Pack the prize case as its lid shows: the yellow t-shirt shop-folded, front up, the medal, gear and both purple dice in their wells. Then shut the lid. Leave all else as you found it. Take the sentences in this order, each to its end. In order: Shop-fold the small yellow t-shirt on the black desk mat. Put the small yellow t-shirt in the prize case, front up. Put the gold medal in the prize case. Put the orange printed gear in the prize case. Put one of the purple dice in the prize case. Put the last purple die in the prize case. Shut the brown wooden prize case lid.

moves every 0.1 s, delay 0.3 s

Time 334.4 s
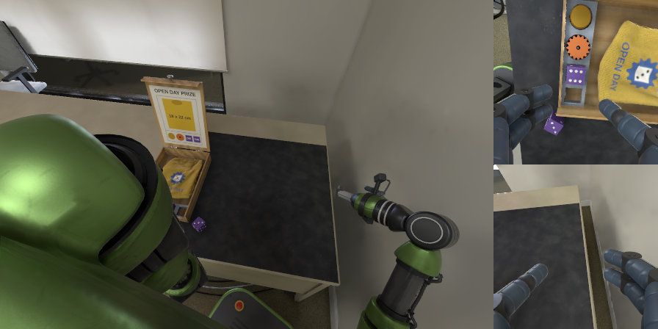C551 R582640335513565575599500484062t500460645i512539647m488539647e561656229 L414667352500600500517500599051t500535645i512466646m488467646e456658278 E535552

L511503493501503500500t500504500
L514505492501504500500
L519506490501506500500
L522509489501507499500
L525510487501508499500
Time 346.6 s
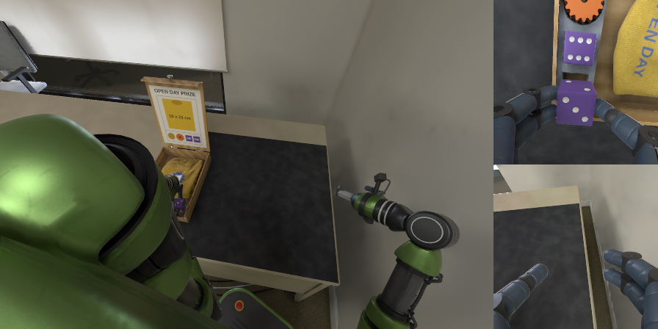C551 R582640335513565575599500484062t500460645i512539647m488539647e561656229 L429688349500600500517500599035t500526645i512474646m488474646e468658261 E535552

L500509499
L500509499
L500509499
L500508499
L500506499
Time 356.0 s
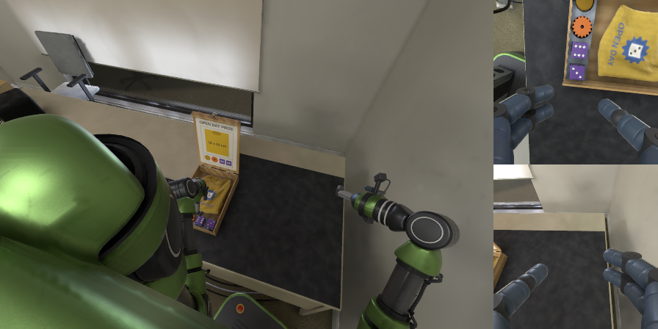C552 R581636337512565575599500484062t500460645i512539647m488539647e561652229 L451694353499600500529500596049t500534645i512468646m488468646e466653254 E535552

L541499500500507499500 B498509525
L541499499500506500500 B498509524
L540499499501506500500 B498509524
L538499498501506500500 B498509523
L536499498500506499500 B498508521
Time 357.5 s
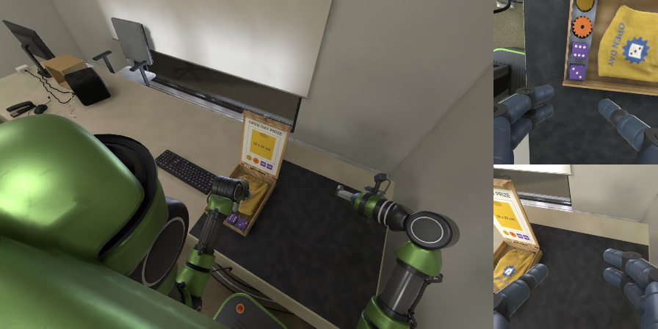C552 R580640335513565575599500483062t500460645i512539647m488539647e558656229 L489698353500600500549500587049t500534645i512468646m488468646e453657258 E535552

hold
hold
hold
hold
L499497501501501500500
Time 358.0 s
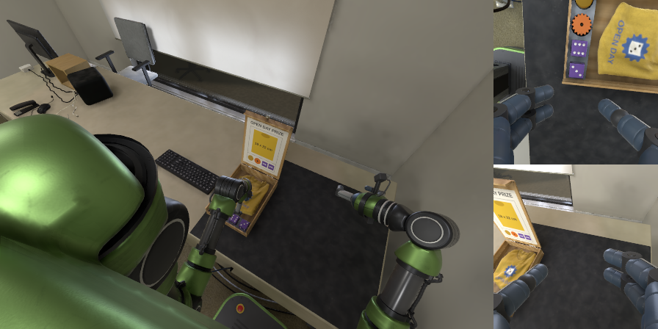C552 R580640335513565575598500482062t500460645i512539647m488539647e558656229 L492697353499600500550501586049t500534645i512468646m488468646e453657259 E535552

L500495503501502500500
L500491505501504500500
L501488507502506500500
L501485510502507499500
L501483512503508499500
L501481514503509499500
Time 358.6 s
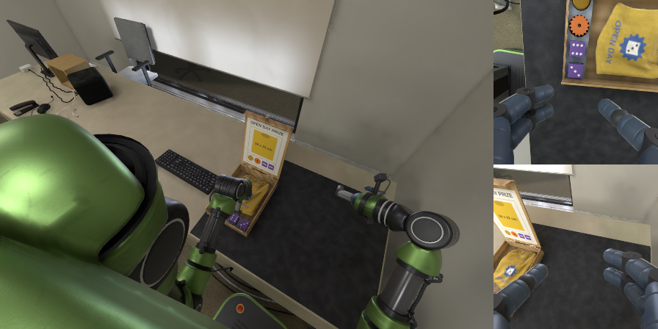C552 R580640335513565575598500482062t500460645i512539647m488539647e558656229 L492696355499600501553500585049t500534645i512468646m488468646e453657260 E535552

L501479515504511499500
L502477518504512499500
L502475520505513500500
L503472523505515500500
L504471525506516499500
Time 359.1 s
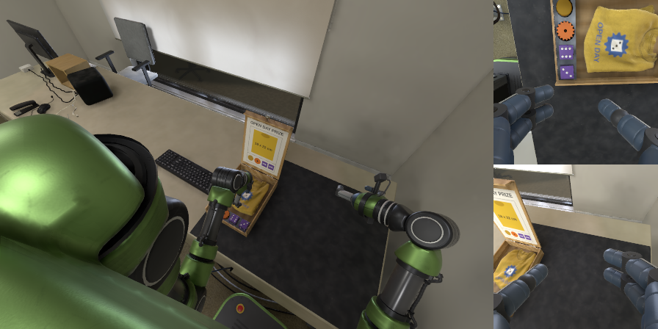C552 R580640335513565575598500482062t500460645i512539647m488539647e558656229 L492689360501600505563496577049t500534645i512468646m488468646e456658265 E535552

L505470527506517499500
L505470528506517499500
L506470528506517499500
L506471529506517499500
L506472529506517499500
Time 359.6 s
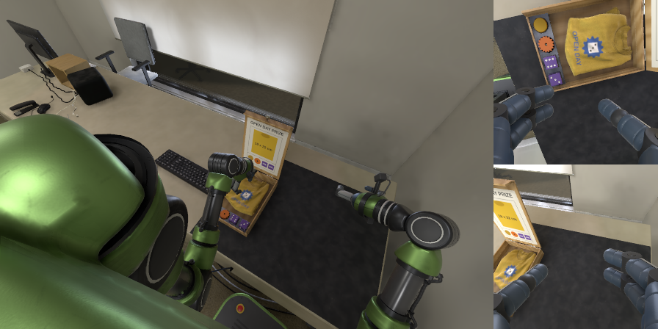C552 R580640335513565575598500482062t500460645i512539647m488539647e558656229 L494679369503599511576491564049t500534645i512468646m488468646e458658273 E535552

L506473529506517499500
L507473529506517499500
L507474529506517499500
L508475530506517499500
L508477530506517499500
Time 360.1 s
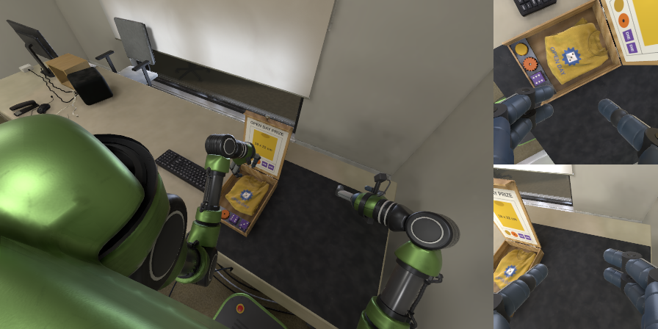C552 R580640335513565575598500482062t500460645i512539647m488539647e558656229 L497668382508598518589485542049t500534645i512468646m488468646e462657290 E535552

L509478531506517500500
L509478531506517501500
L510479531506517502500
L510479531506516503500
L511480532506516503500
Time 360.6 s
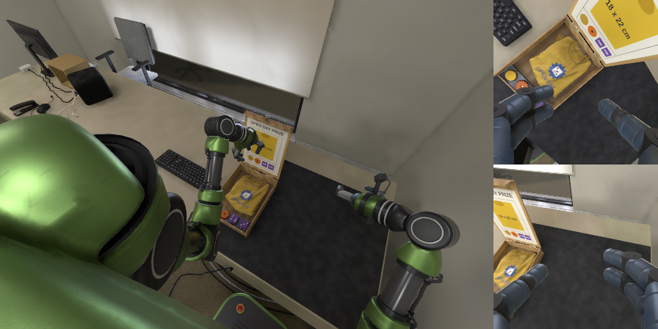C552 R580640335513565575598500482062t500460645i512539647m488539647e558656229 L500659394513596523596482520049t500534645i512468646m488468646e464653304 E535552

L512480533506516503500
L512480533506516503500
L513481533506516503500
L513481533507516503500
L514482534507516503500
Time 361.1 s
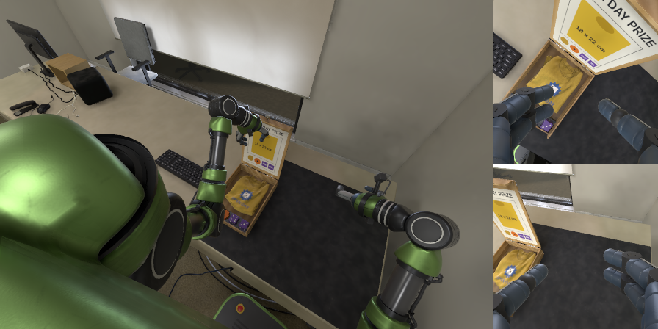C552 R580640335513565575598500482062t500460645i512539647m488539647e558656228 L504653405514595527599485500049t500534645i512468646m488468646e466648316 E535552

L514483534507516503500
L515484534506516503500
L514485533506515503500
L514486531506515503500
L513487529505513503500
